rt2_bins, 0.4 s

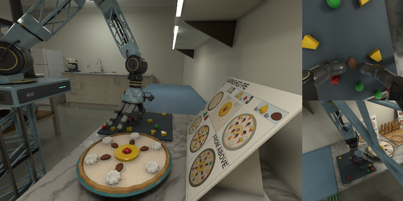R 605 17 25, -5 -9 -99, -50 -86 11, 25, tips 0 -26 158, 30 124 157, 0 23 160, -30 123 159. Camera 714 -603 305, -4 97 -25, 100 5 3

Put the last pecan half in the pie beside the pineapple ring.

0 128 128 126 128 128 128 212 128 128 128 128 128 128 128 128 128 128 128 128
